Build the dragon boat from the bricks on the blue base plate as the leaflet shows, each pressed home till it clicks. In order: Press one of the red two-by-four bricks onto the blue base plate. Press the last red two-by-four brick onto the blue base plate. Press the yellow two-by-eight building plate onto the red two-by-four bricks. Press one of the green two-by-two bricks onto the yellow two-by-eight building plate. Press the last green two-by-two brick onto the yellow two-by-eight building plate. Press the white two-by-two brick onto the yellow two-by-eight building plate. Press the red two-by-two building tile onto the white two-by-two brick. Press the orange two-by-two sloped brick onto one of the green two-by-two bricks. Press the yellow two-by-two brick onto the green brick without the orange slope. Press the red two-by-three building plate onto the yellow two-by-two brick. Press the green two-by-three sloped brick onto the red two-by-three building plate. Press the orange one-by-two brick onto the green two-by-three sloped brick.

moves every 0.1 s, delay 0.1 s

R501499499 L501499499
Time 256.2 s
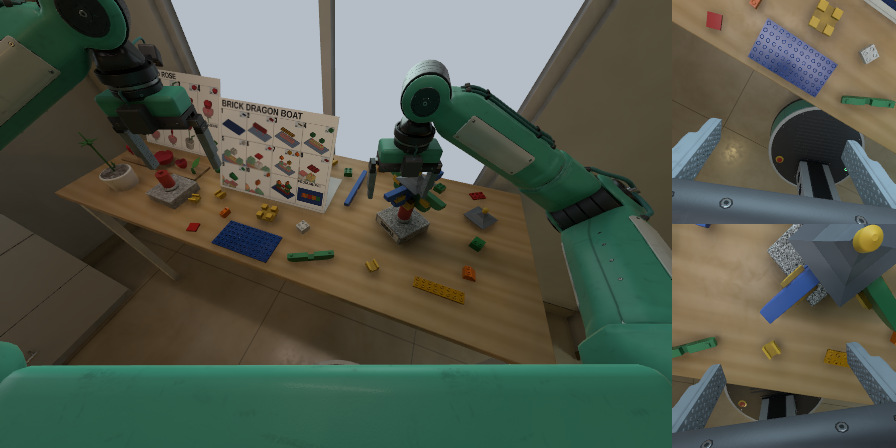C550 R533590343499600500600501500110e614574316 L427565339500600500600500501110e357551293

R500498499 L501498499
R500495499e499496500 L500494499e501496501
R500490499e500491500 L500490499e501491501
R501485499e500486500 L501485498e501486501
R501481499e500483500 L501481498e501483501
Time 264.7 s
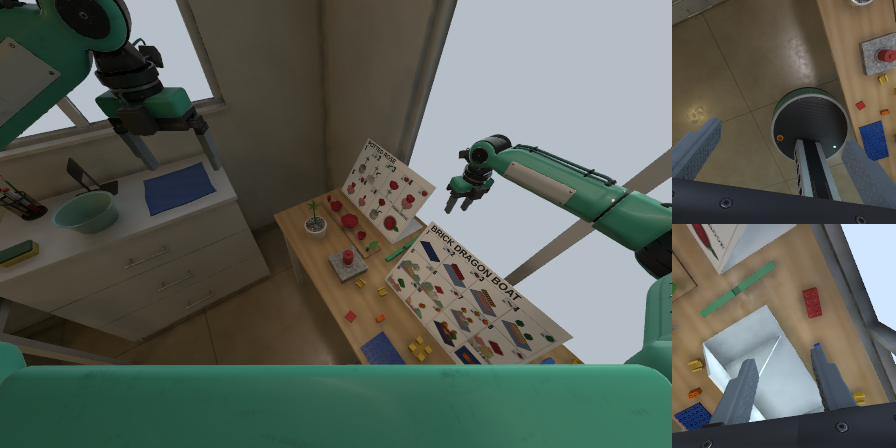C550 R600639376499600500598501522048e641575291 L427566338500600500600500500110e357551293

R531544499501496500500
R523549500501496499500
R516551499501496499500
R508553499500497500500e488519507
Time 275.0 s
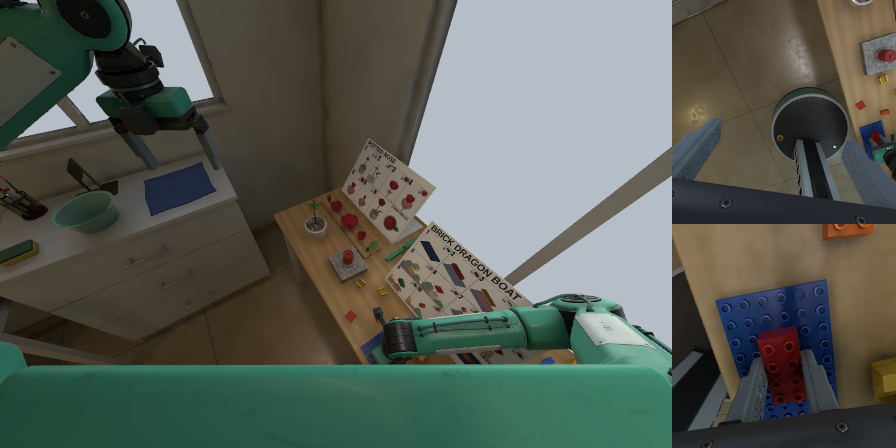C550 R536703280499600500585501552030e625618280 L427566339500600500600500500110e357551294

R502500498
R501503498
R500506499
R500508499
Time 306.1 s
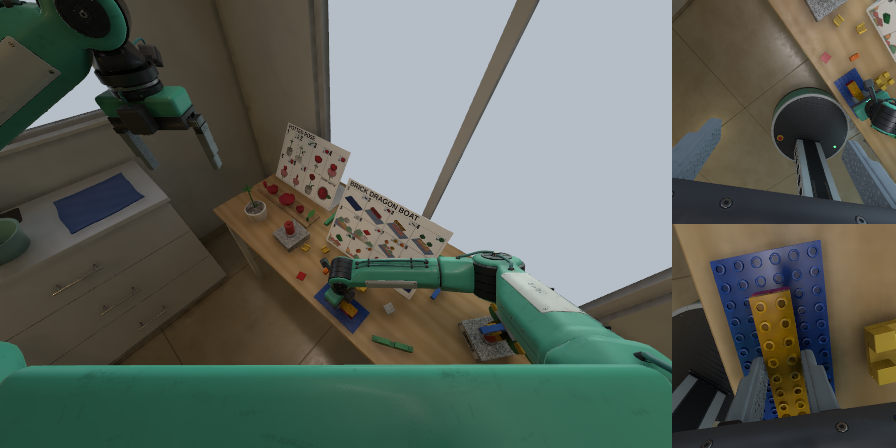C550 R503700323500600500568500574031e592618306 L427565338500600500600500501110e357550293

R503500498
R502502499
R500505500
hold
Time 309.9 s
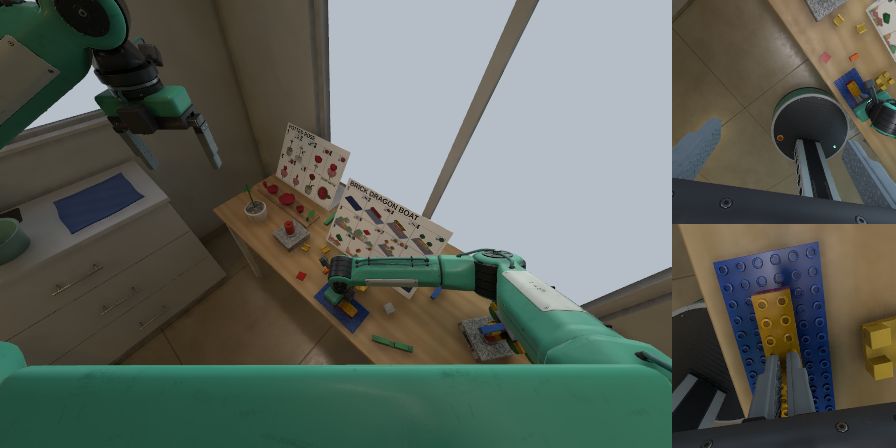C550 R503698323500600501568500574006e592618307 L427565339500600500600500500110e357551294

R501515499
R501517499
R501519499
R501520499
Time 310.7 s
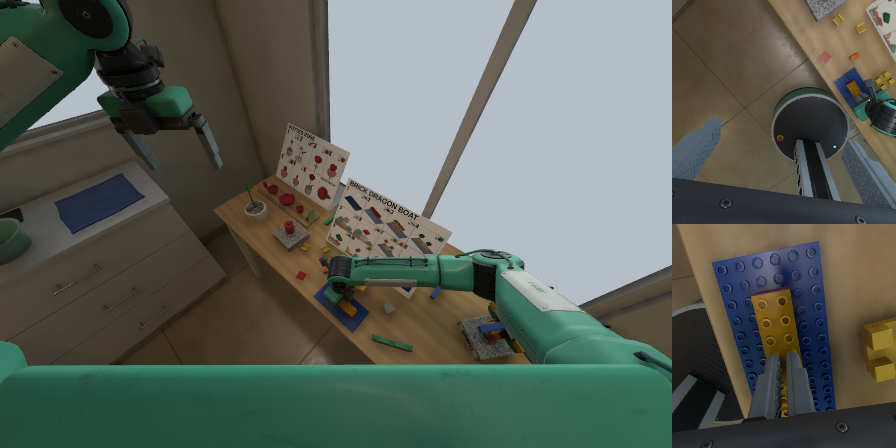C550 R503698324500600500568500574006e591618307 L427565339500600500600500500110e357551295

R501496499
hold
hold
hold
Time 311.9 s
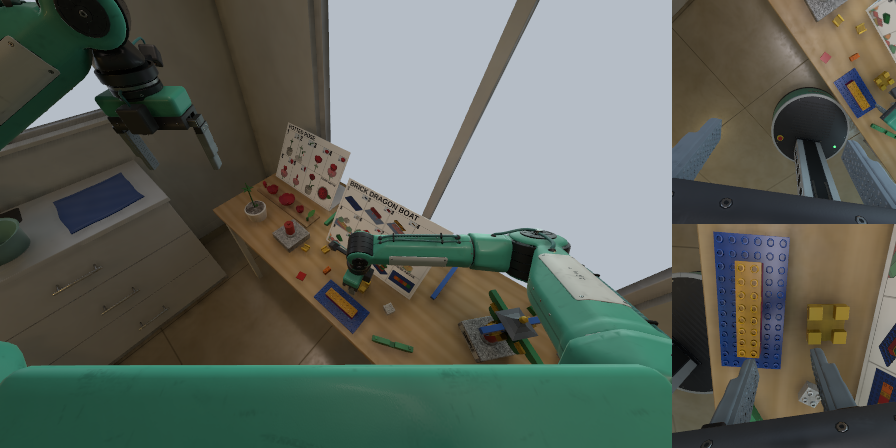C550 R517675329500600500544500590047e605603310 L427565338500600500600500501110e357550293

R543468519500481500500
R543467518500482500500
R543466518500482500500
R543467518500481499500e527469489
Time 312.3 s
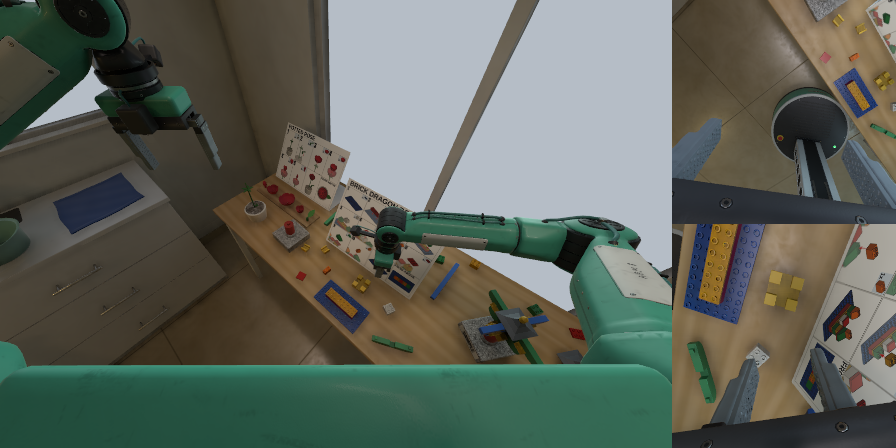C550 R535661337499600500518500598047e621590307 L427565338500600500600500501110e357550293

R543467519500481499500e525470488
R543467519499481500500e524474485
R544467519499481500500e523477483
R544467518500482500500e519479484
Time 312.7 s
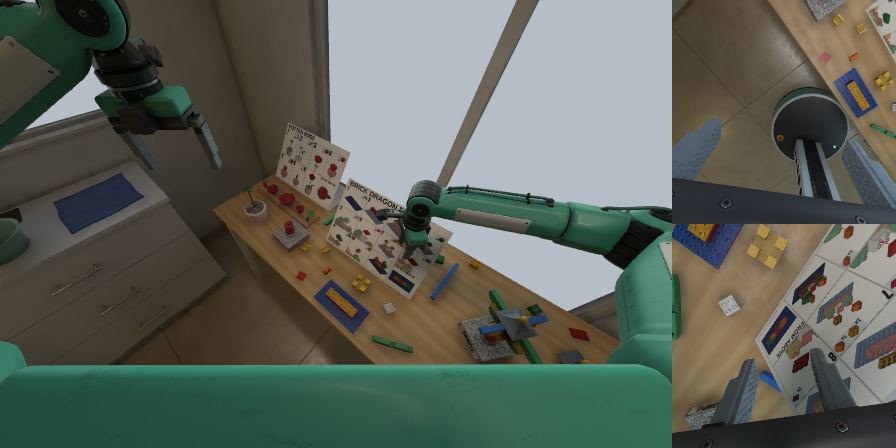C550 R554648346499600500490500600047e633577300 L427565338500600500600500501110e357551293

R543469518500482500500e518479484
R544470519500481500500
R546472520500481499500
R547474520500481499500
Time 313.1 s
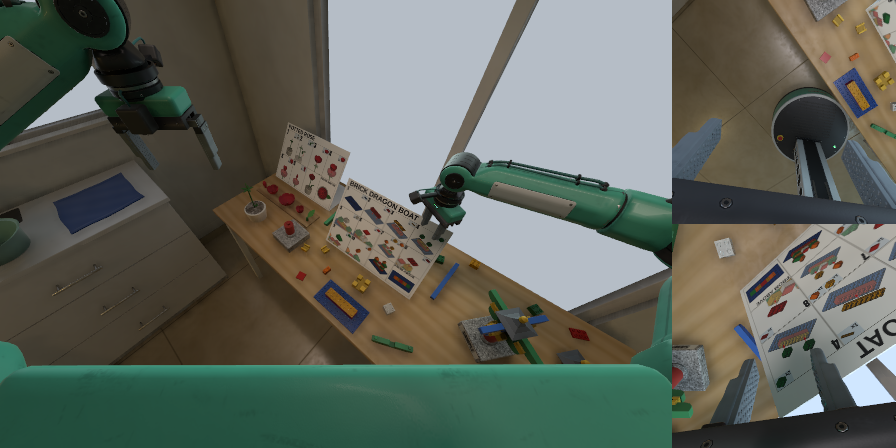C550 R573634354499600500464500593047e641568293 L427565338500600500600500500110e357550293

R548479520500482500500
R549485522500481500500
R549499521500481500500
R546514520500481500500
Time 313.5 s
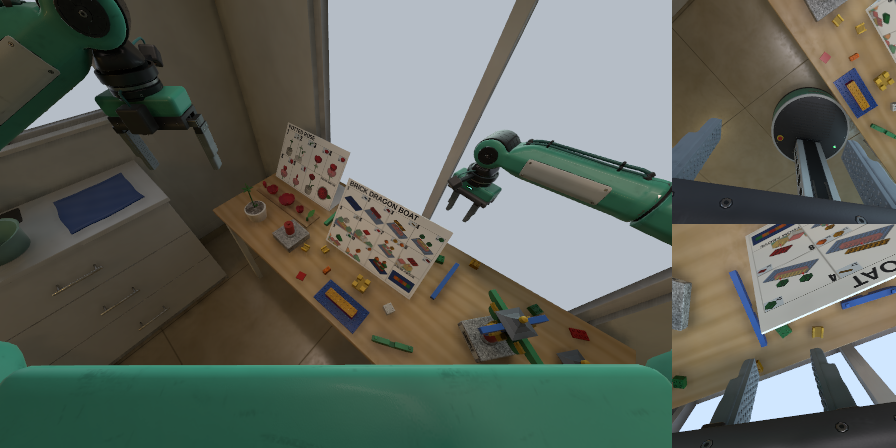C550 R595628365499600500437500578047e646564286 L427565339500600500600500500110e357550293

R536532515500482500500e498508502
R524546510501481499500e495512506
R513554505501481499500e493518507
R505557502501482500500e491521509
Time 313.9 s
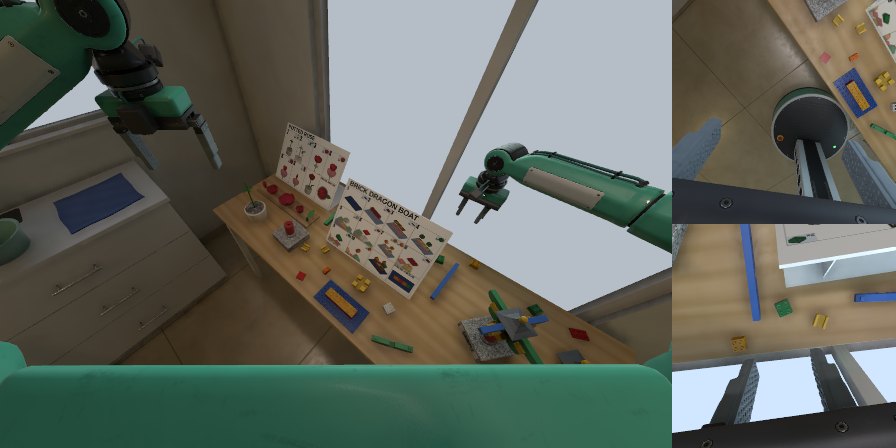C550 R607645370500600499418500558047e645569286 L427565338500600500600500500110e357550293

R501558500501487500500e489522511
R499557499501492500500
R498558498
R499557498
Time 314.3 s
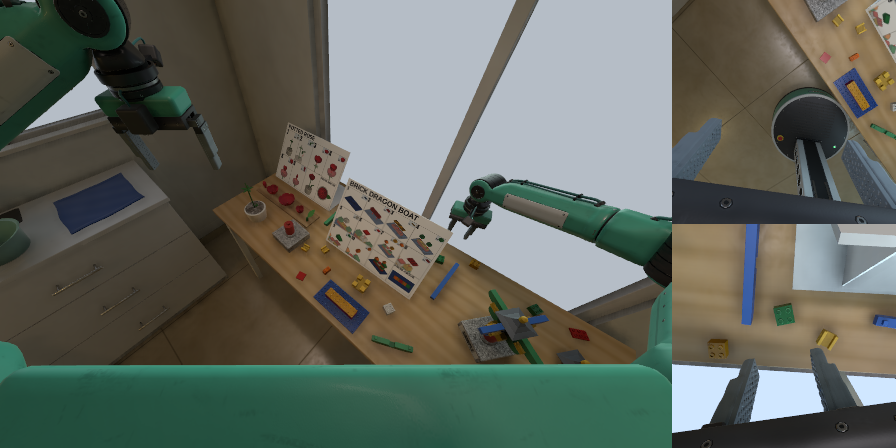C550 R608667371500600499411500546047e642576289 L427565338500600500600500501110e357550293

R499554499
R499549499e482523513
R499538499
R500524499
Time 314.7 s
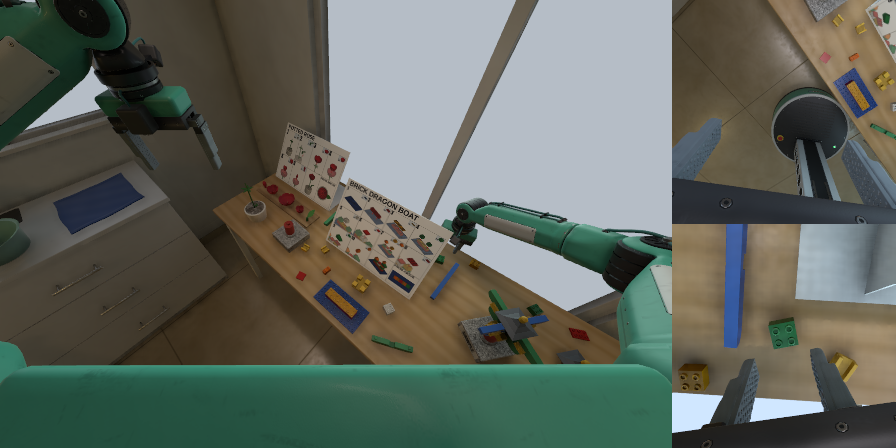C550 R608691370500600500411500546047e634588293 L427565338500600500600500500110e357550293

R500511499
hold
hold
hold
hold
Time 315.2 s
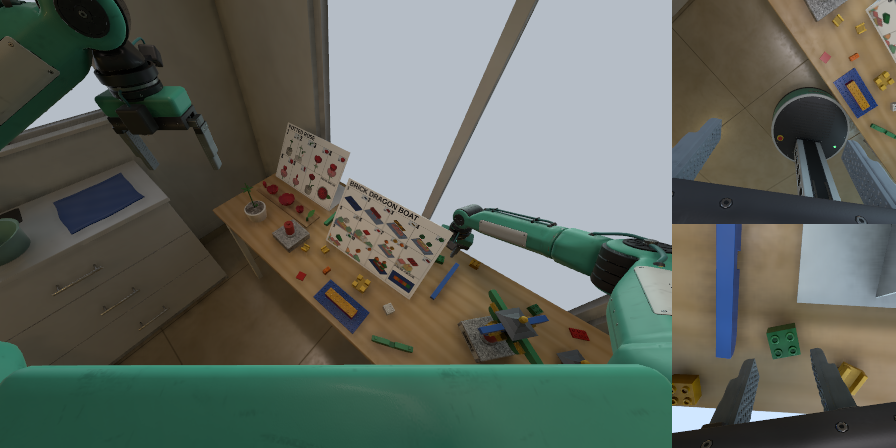C550 R608694370500600500411500546047e634590294 L427565338500600500600500501110e357550293

hold
hold
R499499499
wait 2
R498505498
R498512497500499500500
R498519497500498500500
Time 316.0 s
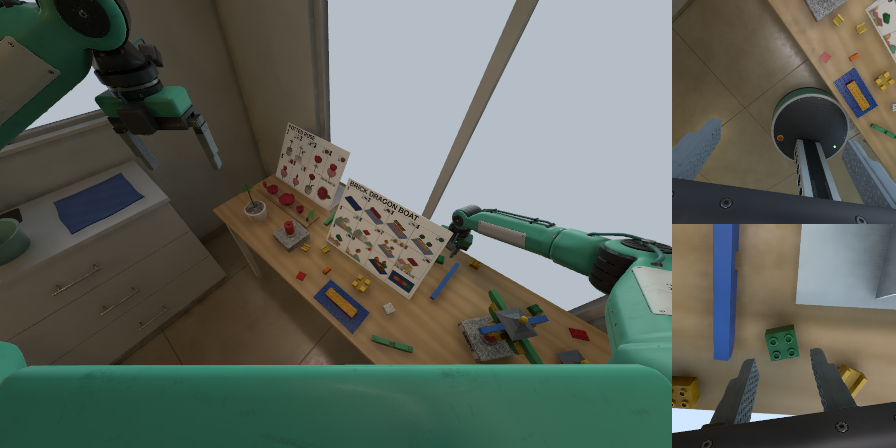C550 R607696370500600500411500546047e633590294 L427565338500600500600500500110e357550293

R499523497500498500500
R500521498
R500515498
R500508499
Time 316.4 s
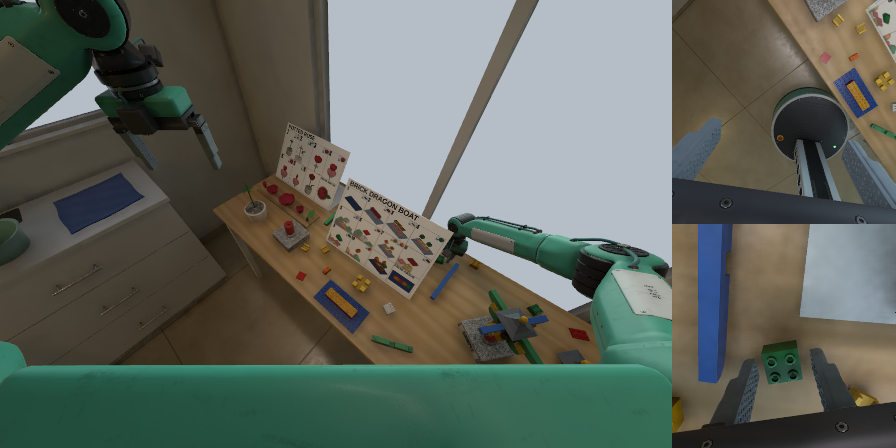C550 R607705369500600500410500544047e629596295 L427565338500600500600500500110e357550293

R499504499
R500501499
R500500499
hold
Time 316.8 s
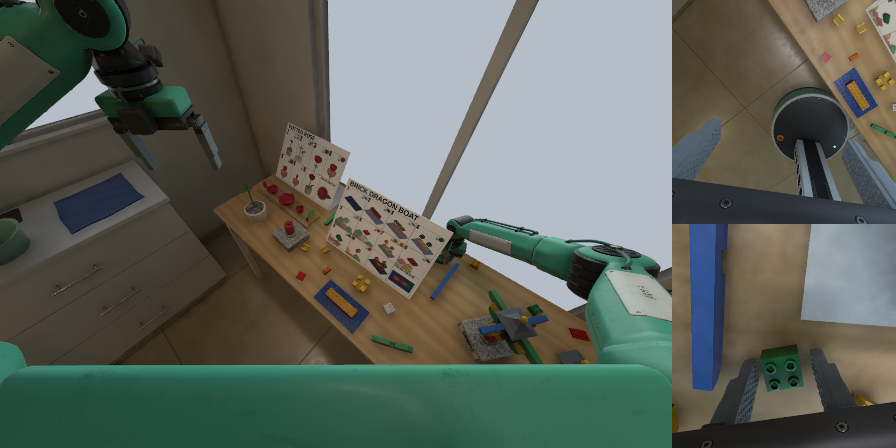C550 R607707370500600500410500544047e628597295 L427565338500600500600500500110e357550293

R500499499500500499460
R500499499500500499460
R500499499500500500465
R500499499
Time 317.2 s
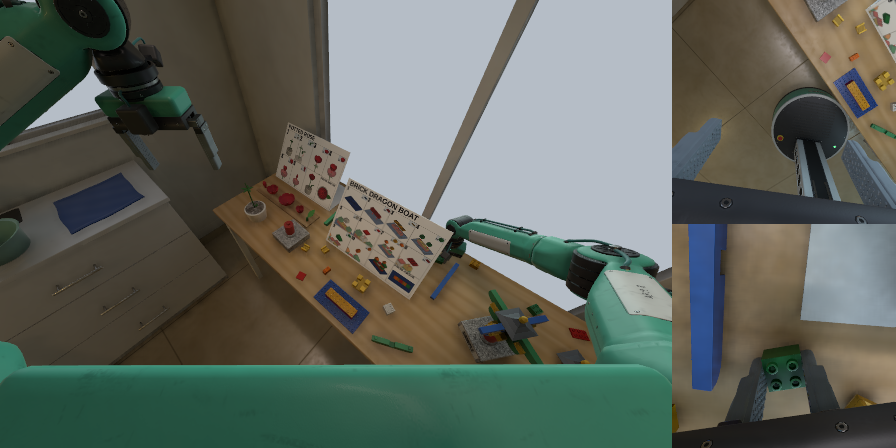C550 R607707370500600500410500544031e628597296 L427565338500600500600500501110e357550293

hold
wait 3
R500490499
R500478499
R500464499
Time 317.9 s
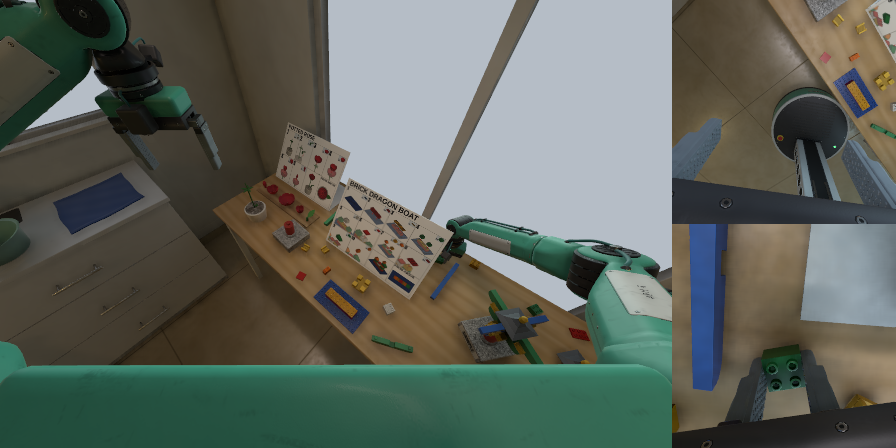C550 R607706369500600500410500544031e629597295 L427565338500600500600500501110e357550293

R499454499e516475496
R499446499e516471497
R499444499
R500444499
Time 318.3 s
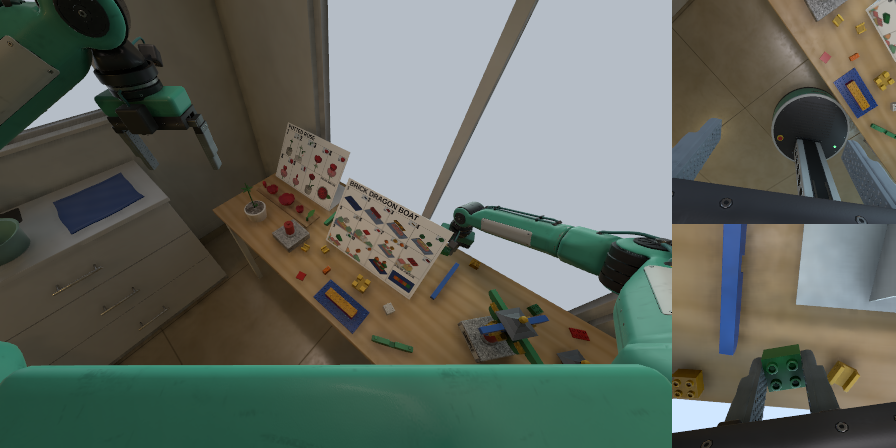C550 R607684370500600500410500544031e638583291 L427565338500600500600500501110e357550293

R500444499
R500444499500498500500
R499443499500496500500e509477495
R498443499499492500500e507477496
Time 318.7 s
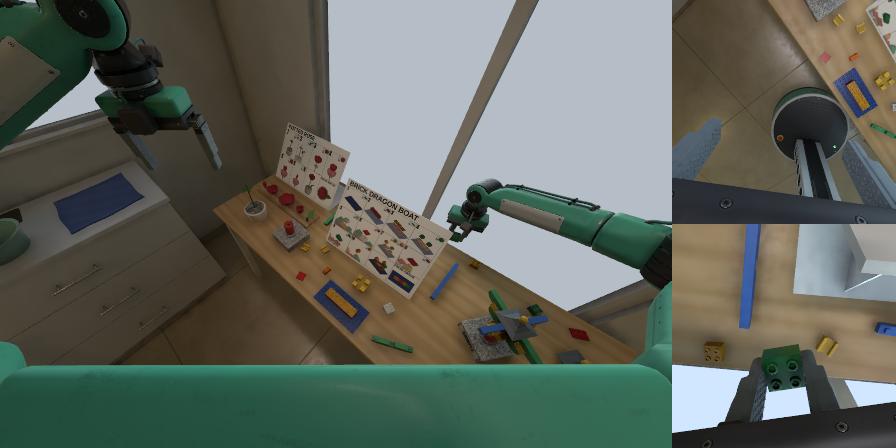C550 R607664370500600500410500543031e642576288 L427565338500600500600500500110e357550293

R497444498499489500500e505479498
R493445497500488500500
R487447494500488500500
R476453491499488500500
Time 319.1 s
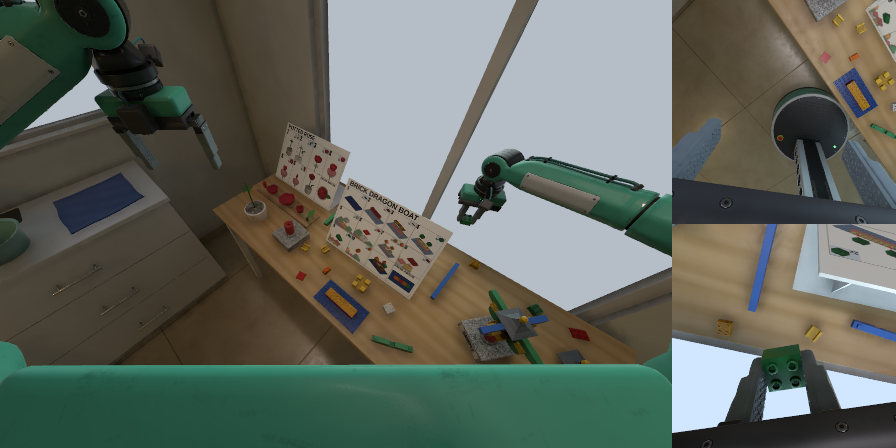C550 R606640369500600500405500530031e646567286 L427565338500600500600500500110e357550293

R466463487499488500500
R455480484500488500500
R450497482500488500500e490498515
R449510482500488500500
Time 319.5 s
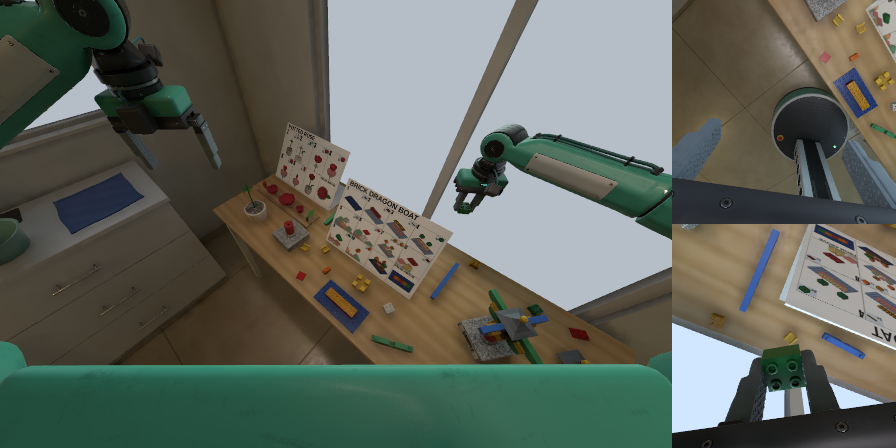C550 R592625365500600500401500513031e645563287 L427565338500600500600500500110e357550293

R450516482500488501500
R451522482499488501500
R453524483500488500500
R454526483500488500500
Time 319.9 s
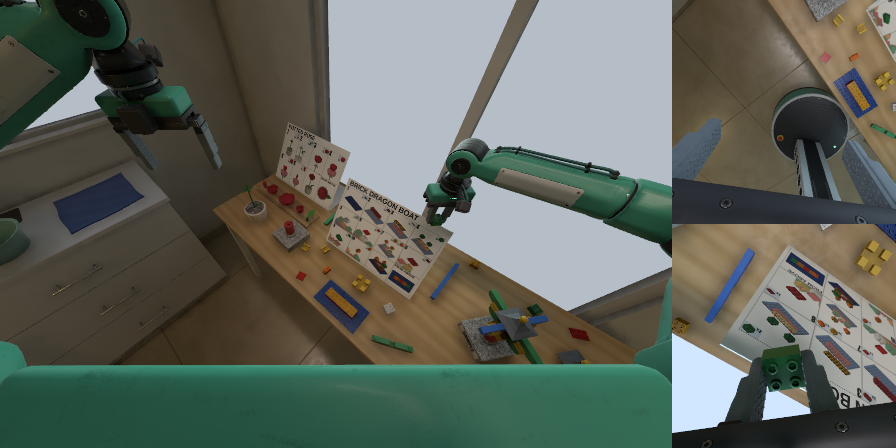C550 R571631357500600500400500495031e640566294 L427565338500600500600500500110e357550293

R455528483500488500500e479514521
R456529484500488501500e477514521
R456530484500488501500
R456530484500488500500
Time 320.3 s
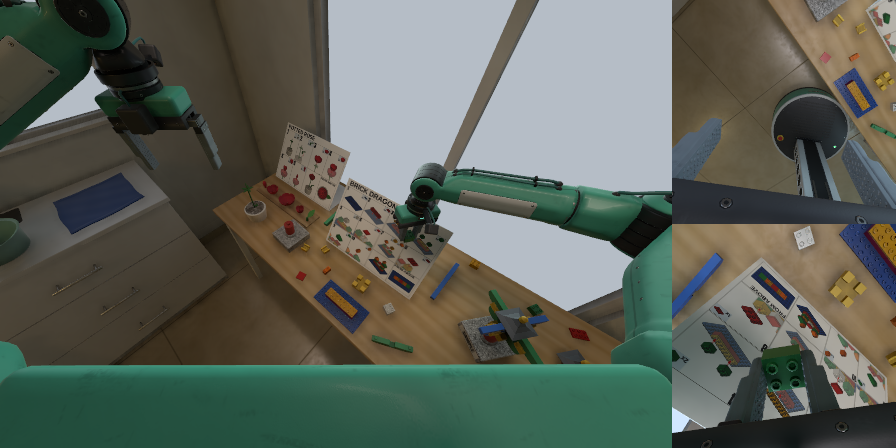C550 R549645350500600500403500475031e628574306 L427565338500600500600500501110e357550293

R457530484500488500500
R457530484500488500500
R457530484501488501500
R456530483501488501500
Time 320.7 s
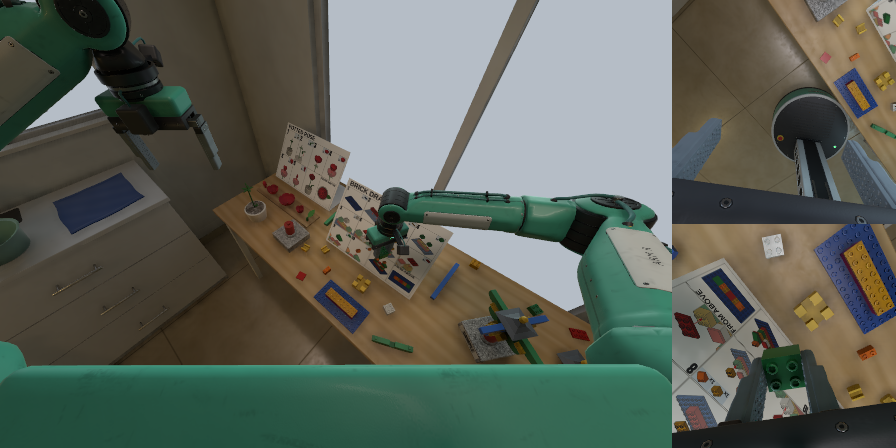C550 R533657344501600499408500460031e618580312 L427565338500600500600500501110e357550293

R457530483500488500500
R457530484500488500500
R457531484500488500500e458519512
R459532485501488501500
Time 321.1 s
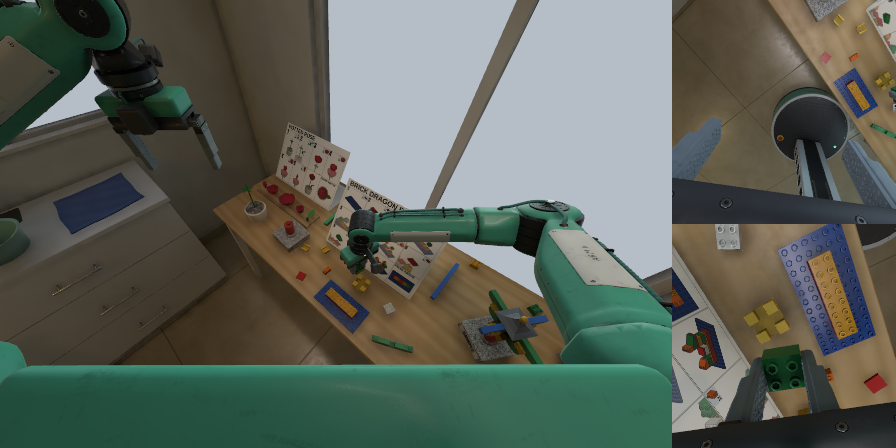C550 R512672337501600499418500442031e598592319 L427565338500600500600500500110e357550293

R461534485500488501500
R467536487500489500500
R475537490500490500500
R488530495501493501500
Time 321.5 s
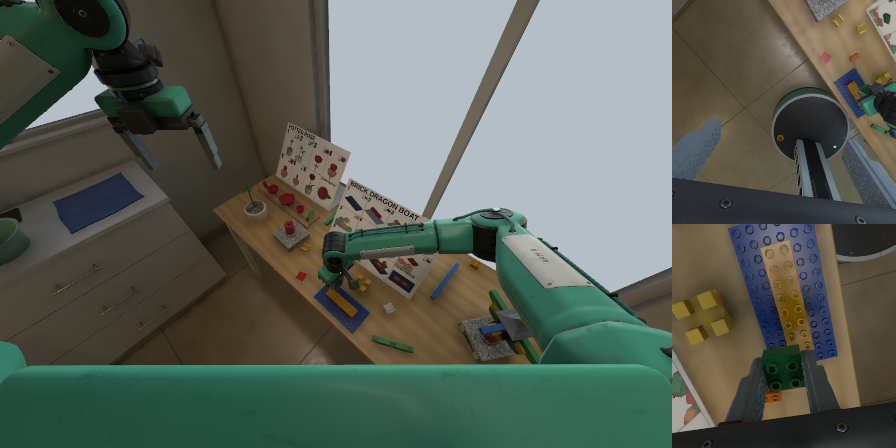C550 R497685331501600499428500431031e585599320 L427565338500600500600500501110e357550293

R497521497
R501511499
hold
hold
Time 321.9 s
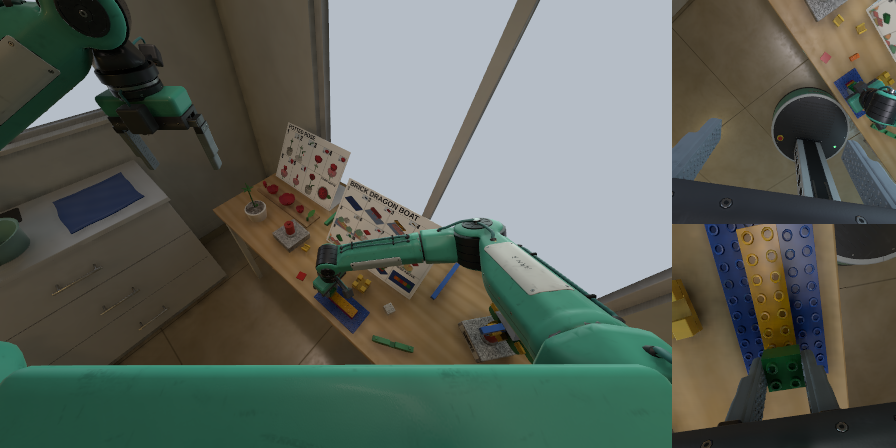C550 R494695330500600500432500426031e580604319 L428565338500600500600500500110e357550293

hold
hold
hold
R503499499
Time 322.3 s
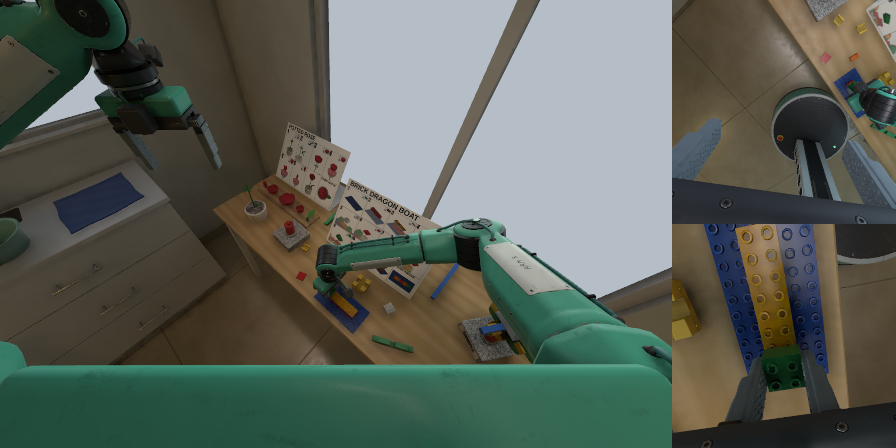C550 R494695330500600500432500426031e580604319 L427565338500600500600500501110e358550293

hold
hold
hold
R501502500
R501504500
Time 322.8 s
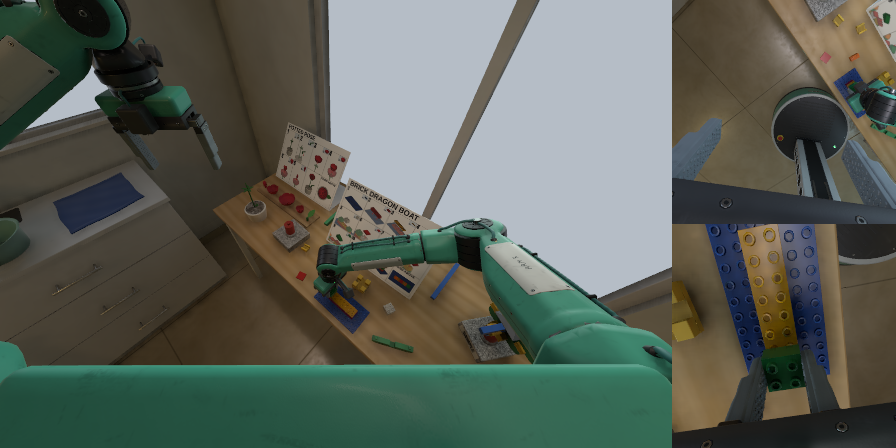C550 R494695330500600500432500426031e580604319 L427565338500600500600500500110e357550293

R501504499
R501503499
R502502498
R502502498
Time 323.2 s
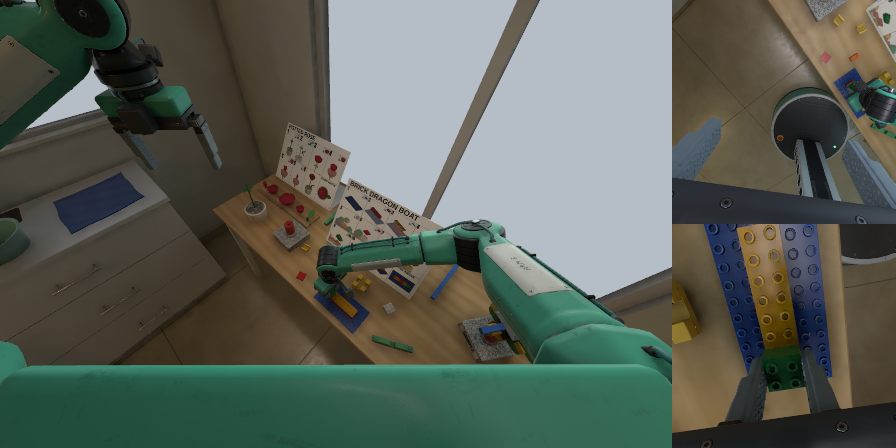C550 R495697331500600500432500426031e580605318 L427565338500600500600500501110e357550293

R500501499
R499500500
R499502500
R501505499
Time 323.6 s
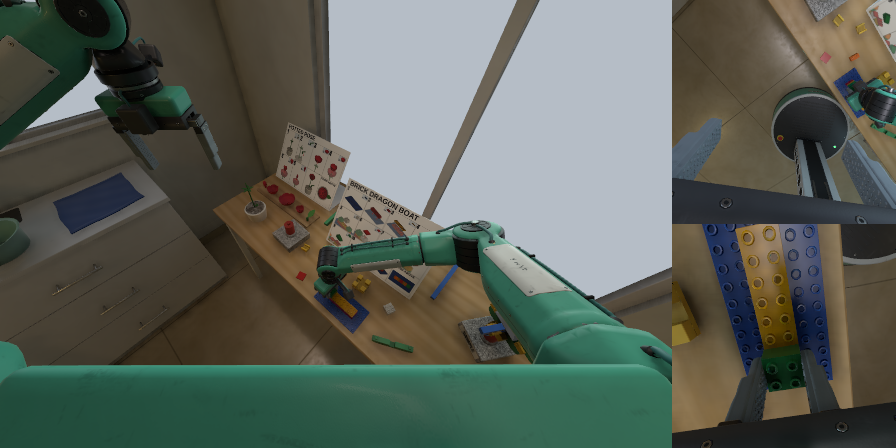C550 R494698331500600500432500426031e580605318 L427565338500600500600500500110e357550293

R501507499500500500500
R502508499
hold
hold
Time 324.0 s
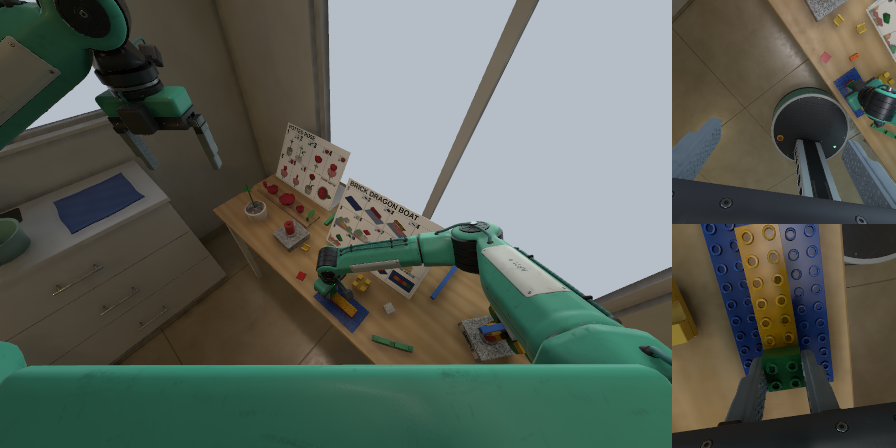C550 R494699331500600500432500426031e579606318 L427565339500600500600500500110e357551294

R502503499
R501500499499500500517
hold
R501500499500500500500
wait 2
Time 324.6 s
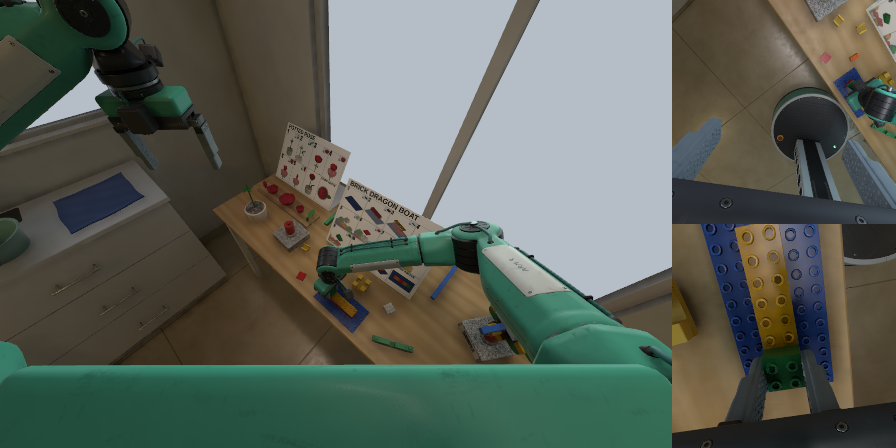C550 R494698331500600500432500426031e580606318 L428565339500600500600500500110e358550293

hold
hold
R501499499
hold
hold
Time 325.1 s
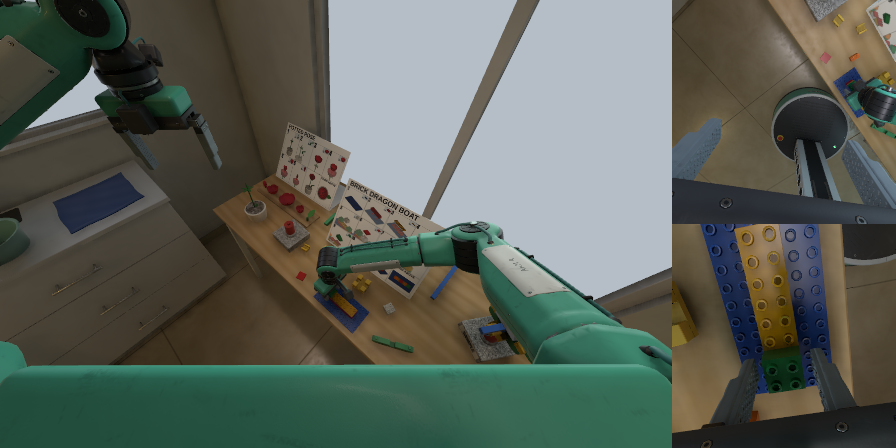C550 R495699330500600500432500426048e580606318 L427565338500600500600500500110e357550293

R501490499
R502480499
R509469500500504500500
R520464500500508500500
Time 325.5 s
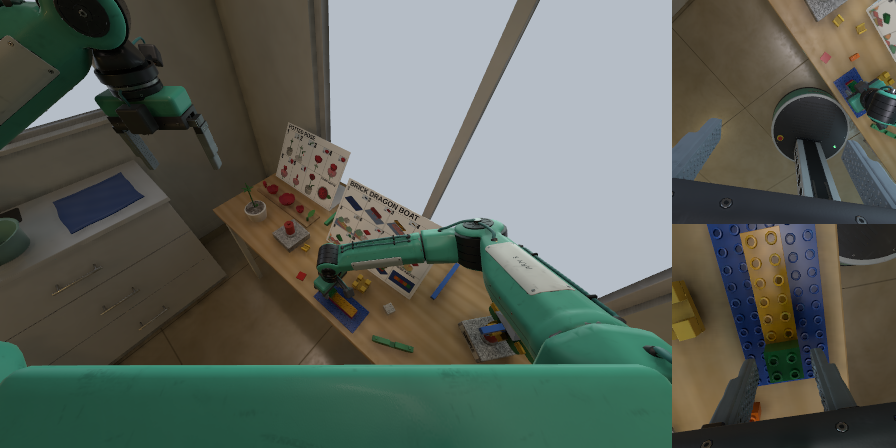C550 R495693330500600500432500427048e581604319 L427565338500600500600500501110e358550293

R535468501500512500500
R547478502500514500500
R553484502500516500500
R554484502500516500500e548484485
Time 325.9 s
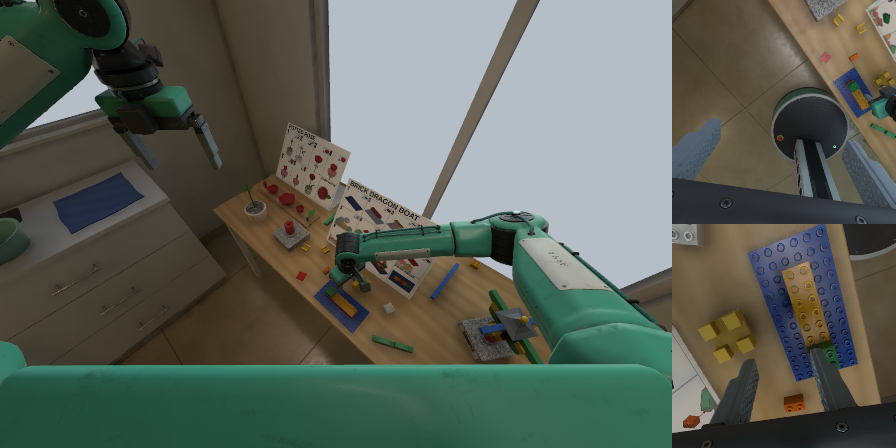C550 R511682331500600500420500440048e596597318 L428565338500600500600500500110e357550293

R554484502500515500500e546482483
R554484502500515500500
R554485502500516499500
R552485502500516499500
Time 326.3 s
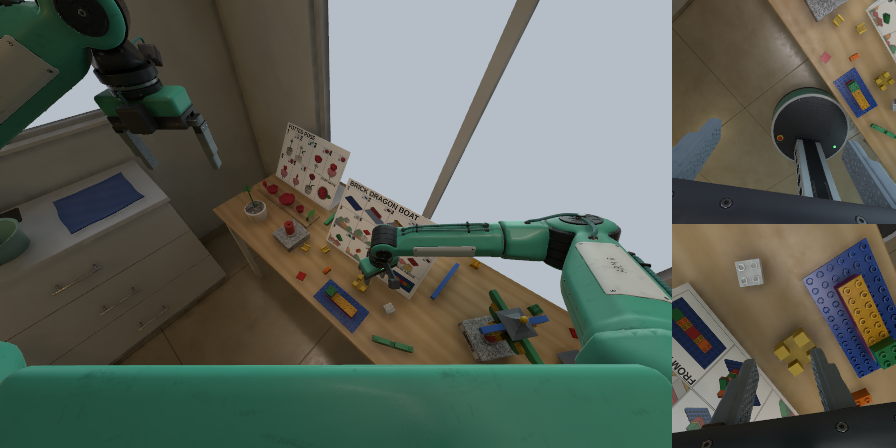C550 R533675333500600500408500461048e617590309 L427565338500600500600500501110e357550293

R552484502500516500500
R554484502500515500500
R553484502500515500500
R553484502500516500500
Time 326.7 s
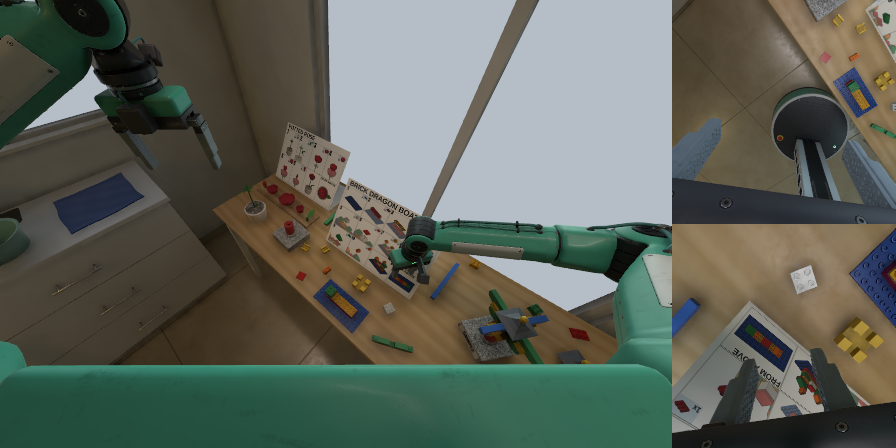C550 R556668334500600500402500483048e634583297 L427565338500600500600500500110e357550293

R552485501499516500500
R552484502500515500500e524480470
R552484502500515499500
R553484502500516499500
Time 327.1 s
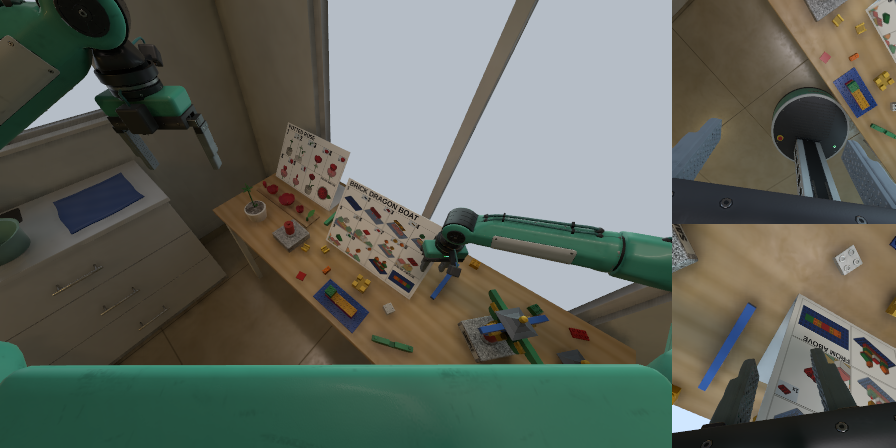C550 R578662335500600500400500506048e646576283 L427565339500600500600500501110e357551293

R552485502500515500500
R553484502500515500500
R553484501500516500500
R553484500500516499500
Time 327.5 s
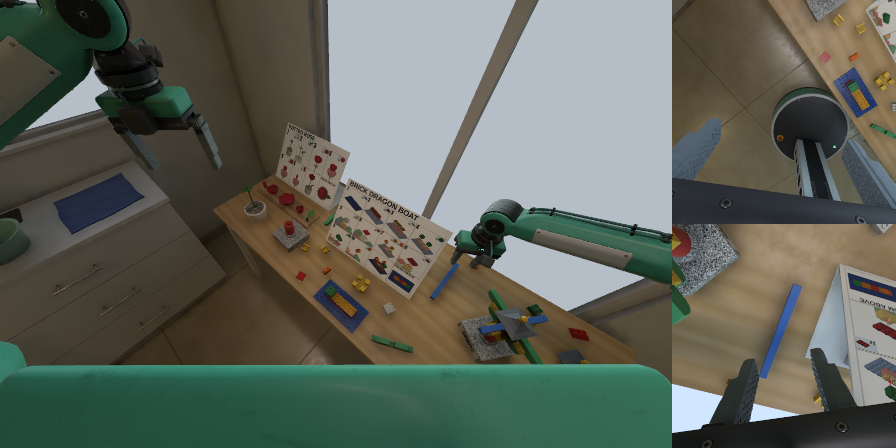C550 R600656337500600500404500529048e654569268 L427565339500600500600500500110e357551293

R552485499500515499500
R553487497500515500500
R553488494500516500500
R553489492500516500500
